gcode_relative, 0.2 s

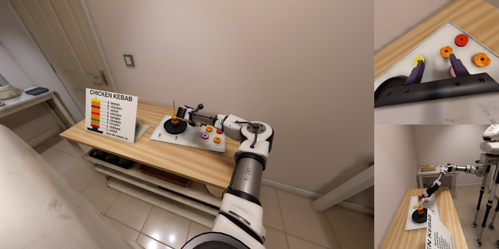R 866 294 95, 73 -18 -66, -24 -97 0, 63. Base. Camera 244 43 606, 67 39 -63, 50 -86 0

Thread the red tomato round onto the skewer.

G91 G1 X14.1 Y-27.2 Z-7.0 A-0.3 B-0.3 C-8.4 S63.3
